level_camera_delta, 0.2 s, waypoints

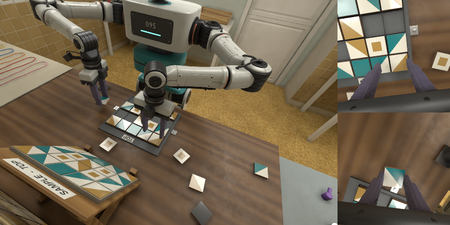R -264 497 550, 0 100 -1, 18 1 98, 47. L -16 500 382, 0 100 0, 91 0 -41, 62. Base. Camera 555, 6 71 70, 100 -9 0

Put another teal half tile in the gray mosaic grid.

R531494484500449500491 L643497459500501500500 B499500500
